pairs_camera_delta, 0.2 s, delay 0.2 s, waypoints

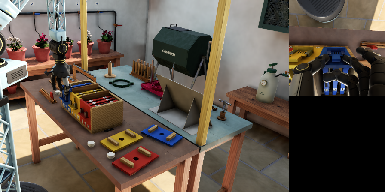R -497 -39 1727, -4 87 49, -62 -41 67, 42, tips 0 -36 176, 30 67 178, 0 29 179, -30 -23 134. Base. Camera 832, 7 -92 -40

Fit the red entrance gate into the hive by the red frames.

position x=+0 y=-16 z=-6 rotation rx=+0.3 ry=+0.6 rz=+0.1 grip=-1 thumb thumb_x=+0 thumb_y=+0 thumb_z=-1 index index_x=+0 index_y=+0 index_z=+1 middle middle_x=+0 middle_y=+0 middle_z=+0 ring ring_x=+0 ring_y=+0 ring_z=+0 | base forward=+0 left=+0 turn_left=+0.0
